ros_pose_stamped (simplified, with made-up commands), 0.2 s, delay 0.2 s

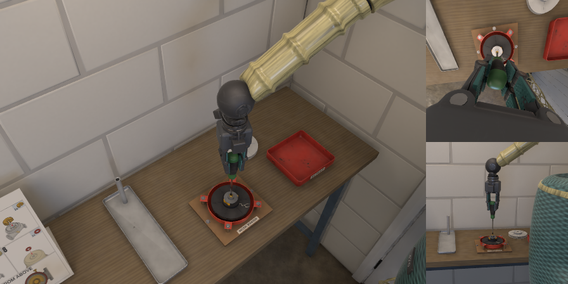R 677 -79 247, 0 -1 -100, -78 -62 1, 27. Base. Camera 462 503 1042, 28 -59 -76, -91 -42 0
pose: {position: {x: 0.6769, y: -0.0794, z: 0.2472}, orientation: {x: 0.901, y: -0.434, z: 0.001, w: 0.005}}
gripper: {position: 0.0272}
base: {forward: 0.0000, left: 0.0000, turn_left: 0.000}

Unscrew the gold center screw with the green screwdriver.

pose: {position: {x: 0.6776, y: -0.0801, z: 0.2440}, orientation: {x: 1.000, y: -0.004, z: -0.002, w: -0.001}}
gripper: {position: 0.0175}
